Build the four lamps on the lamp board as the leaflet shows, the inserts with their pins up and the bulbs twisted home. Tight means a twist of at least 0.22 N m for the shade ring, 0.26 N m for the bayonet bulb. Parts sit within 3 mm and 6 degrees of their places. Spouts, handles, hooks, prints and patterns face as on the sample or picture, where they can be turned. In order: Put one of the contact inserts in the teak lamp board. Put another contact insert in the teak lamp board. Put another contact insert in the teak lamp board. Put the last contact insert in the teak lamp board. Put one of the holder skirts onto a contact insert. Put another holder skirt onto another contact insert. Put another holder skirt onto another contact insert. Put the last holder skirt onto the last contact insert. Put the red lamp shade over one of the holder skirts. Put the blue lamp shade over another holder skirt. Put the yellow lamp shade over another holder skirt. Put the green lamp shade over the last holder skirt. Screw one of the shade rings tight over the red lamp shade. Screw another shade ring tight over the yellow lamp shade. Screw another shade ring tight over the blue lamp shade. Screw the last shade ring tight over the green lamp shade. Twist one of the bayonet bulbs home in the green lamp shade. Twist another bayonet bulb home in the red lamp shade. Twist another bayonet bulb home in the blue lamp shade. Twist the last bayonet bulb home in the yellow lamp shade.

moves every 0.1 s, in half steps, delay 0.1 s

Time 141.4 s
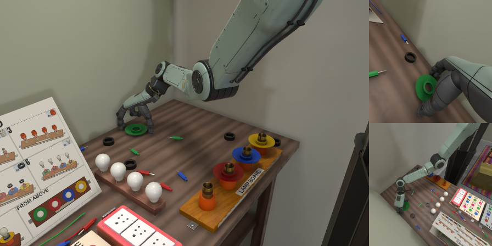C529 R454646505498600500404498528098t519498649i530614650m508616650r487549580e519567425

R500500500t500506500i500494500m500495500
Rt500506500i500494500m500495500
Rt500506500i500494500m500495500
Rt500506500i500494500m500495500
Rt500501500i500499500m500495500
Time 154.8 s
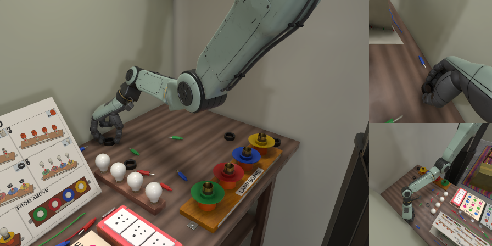C529 R432646483500600500401500511035t520528648i531582650m508582650r487548578e510569416

R500496500i499492499m500492498r500500496
R506478499i499491498r500500497
R519458496r500500497
R535448490i499492498r500501497
R546450485
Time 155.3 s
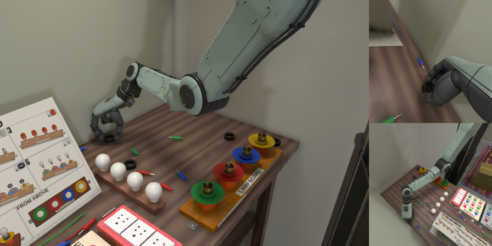C529 R435640483500600500401500511033t520529649i531581650m508582650r487548572e514573412

R546458485r500501497
R538468488
R521484494r500501498
hold
Rr500502499
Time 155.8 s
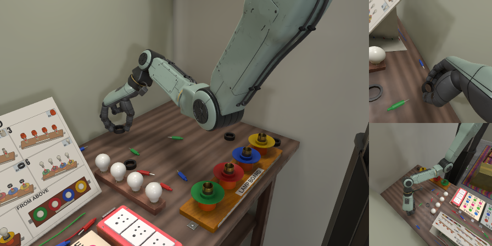C529 R444631480500600500401500511033t520529649i531581650m508582650r487550569e519577408

R500500500
hold
B494500500
B484500500
B473500500
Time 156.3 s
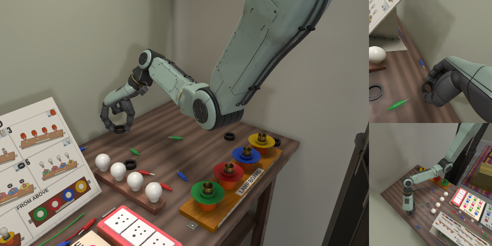C529 R445632480500600500401500511033t520529649i531581650m508582650r487552568e522577407

B463500500
B455500501
B449500501
B446500501
B445500500
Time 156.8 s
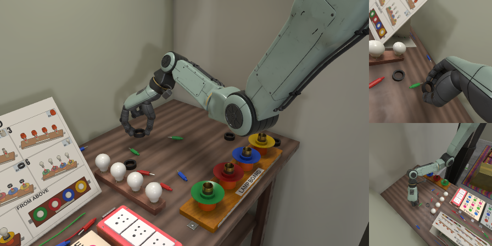C529 R468631471500600500401500511033t520529649i531581650m508582650r487552568e545577399

B445500500
B448500500
B454500501
B461500501
B471500500
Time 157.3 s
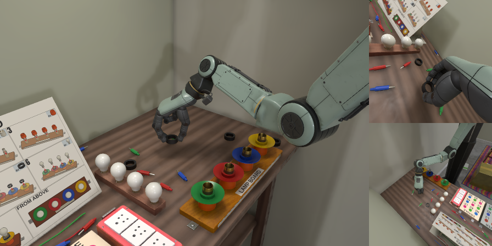C529 R494631461500600500401500511033t520529649i531581650m508582650r487552568e571577389

B481500500
hold
hold
hold
hold
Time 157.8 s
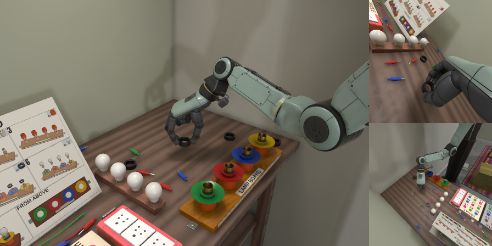C529 R500631459500600500401500511033t520529649i531581650m508582650r487552568e575577388

hold
hold
R518492480
R533486457
R547480441
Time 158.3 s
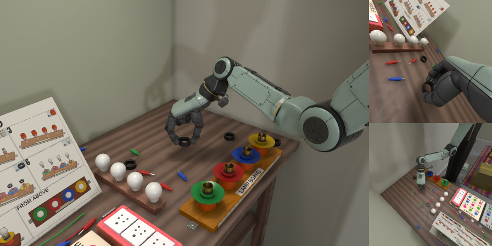C529 R503630456500600500401500511033t520529649i531581650m508582650r487552568e579580383

R556474432
R558474428
R558476428
R558476428
R558478428
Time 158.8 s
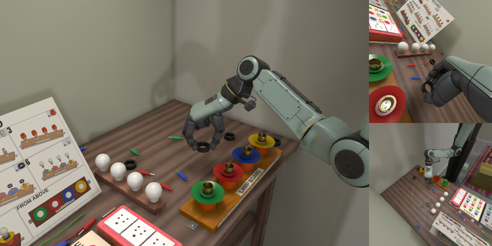C529 R518623438499600501401499511033t520529649i531581650m508582650r487552568e591587364

R556482432
R551488439
R535504458
R519518476
R507516489
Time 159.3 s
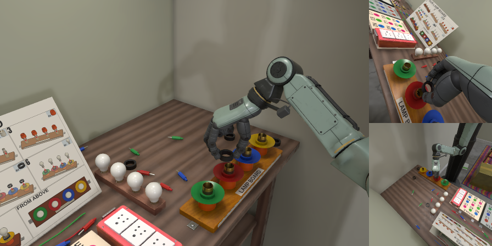C529 R530621422499600500401499511033t520529649i531581650m508582650r487552568e598590350

R502508496
hold
hold
hold
hold
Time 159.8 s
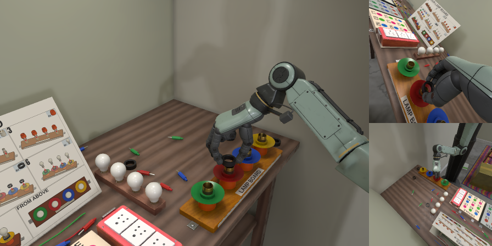C529 R531622421500600500401500511033t520529649i531581650m508582650r487552568e599590350

R502502498
R504506498
R506508499
R504510498
R500510500
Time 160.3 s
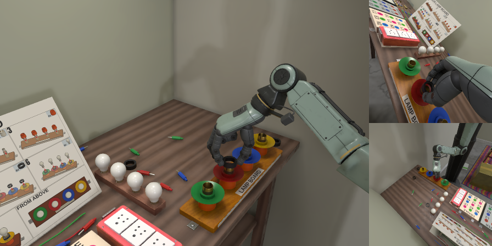C529 R532624421500600500401500511033t520529649i531581650m508582650r487552568e599590349

R500510500
R500510500
R500510500
R500510500
R500510500
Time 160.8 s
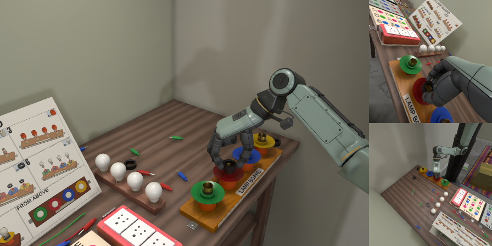C529 R532627421500600500401500510033t520529649i531581650m508582650r487552568e600590348

R500510500
R500510500
R500508498
R500504498
hold
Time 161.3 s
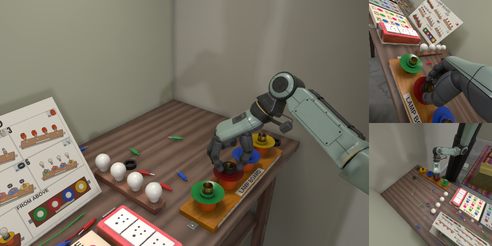C529 R532629421500600500401500511033t520529649i531581650m508582650r487552568e600590348

hold
R500504498500526500500
R500504498500554500500
R500504498500564500500
R500504498500562500500
R500504500500558500500
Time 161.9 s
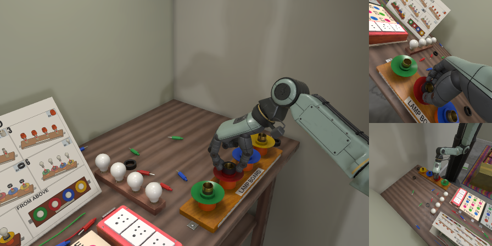C529 R532629421500600500412500547033t519529649i531581650m508582650r487552568e605590339

R500504500500556498500t503515497m499492497
R500502498500554498500
R500502498502540500500
R500502500502518500500
hold
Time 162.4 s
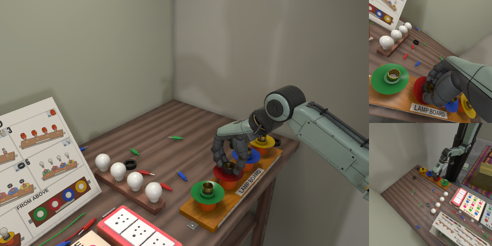C529 R532629421500600500441500580033t519529649i531581650m508581650r487552568e609589336

hold
R495504506t501511498i499495499m500495498
R491504513t500503500i500499500m500498500
R481504512t500501500i500501500m500501500
R469506511500498500500t500502499i500503500m500503500
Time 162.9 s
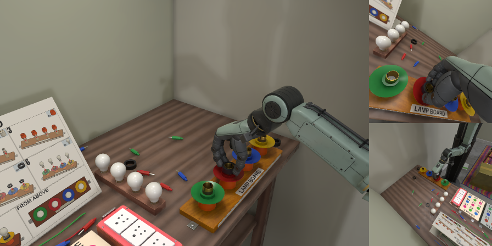C529 R531629422500600500441500581036t519524649i531580650m508580649r487552568e607589338

R451508511500484500500m500503500
R440506514500470502500t502507499i500502500m500503500
R450504531502464502500t500510499i500504500m500504500
R473500549502462502500t497505499i500508500m500507500r500498504
R507498547502462502500t495499499i500509500m500508500r500497507
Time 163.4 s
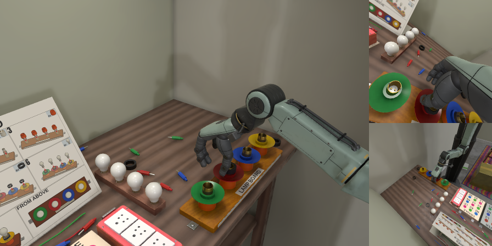C529 R519630426501600500425501566042t524524649i531585650m508585649r487552568e599590348

R537498530500462502500t493495500m500506501r500497508
R552500500500460500500t493491501r500499506
R552502469500460500500t495488501r500500504
R530502445500462500500t500487501r500500503
R505500434500462500500t503490501
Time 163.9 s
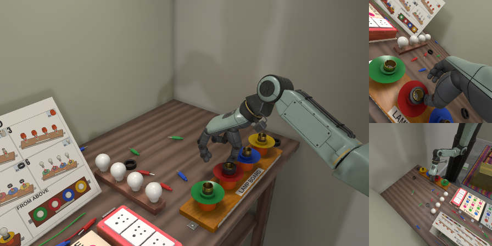C529 R528630428500600500406500534053t513521648i531593650m508593650r487549578e600590348

R481500438500462500500t506495501
R459502453500464500500t507500501
R446502480498462500500t505504500
R447500506498462500500t502507500
R464498534500464502500t498510500
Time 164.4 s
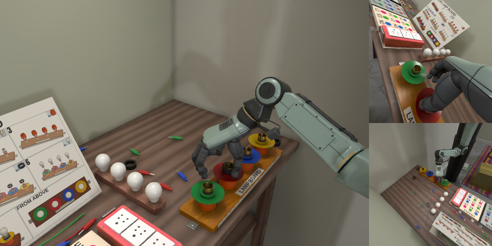C529 R520630416500600500400500499063t525511649i531593650m508593650r487548579e596589353

R490498551500464502500t493509499
R525500551500474500500t491501500
R550502538500486500500t489493500
R560502506t494487501
R555500476t498485501
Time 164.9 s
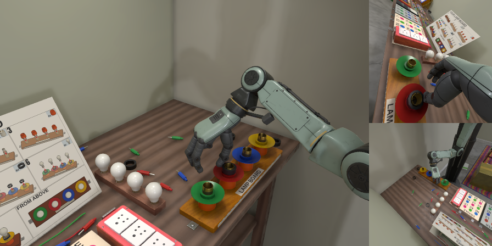C529 R523630425500600500403500476046t516527647i531593650m508593650r487548579e592588362

R533500451t503489501
R506500444t506495501
R477502455t507500501
R455502471498500500500t505504501
R446502498t503508500
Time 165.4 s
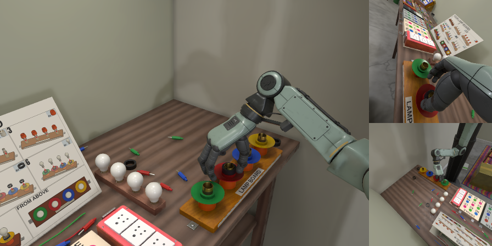C529 R525630414500600500403500476065t520509649i531593650m508593650r487548579e596589354

R447502524t499511500
R468500551t495510499
R497500566
R530500556t489498500
R555500530t492492501
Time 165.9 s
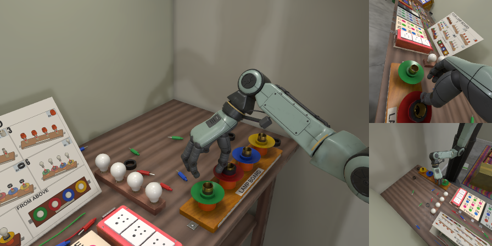C529 R517630423500600500403500476045t522529648i531593650m508593650r487548579e590588363

R561500499t496489501
R550500469t500490501
R526500450t505493501
R500500444t507498501
R473502455t509503500
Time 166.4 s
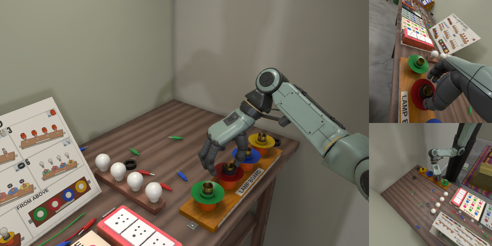C529 R529630418500600500403500476062t513512649i531593650m508593650r487548579e596589354

R450502474t507507500
R441502504t503509500
R444502532t499509500
R474500555t495507499
R511498566t493502499
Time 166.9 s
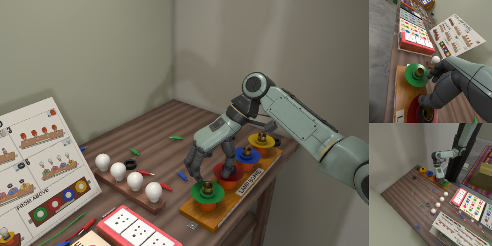C529 R516630417500600500403500476052t525521649i531593650m508593650r487548579e591588361

R541498551t494497500
R560498523t495493501
R559500490t499491501
R552502467t502488502
R539502472t507491501
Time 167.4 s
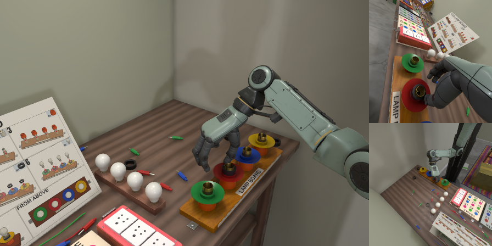C529 R527630424499600500403499475052t511521648i531593650m508593650r487548579e594589359

R527500491t509496501
R514500504t504501500
Rt501503500
Rt499504500
hold
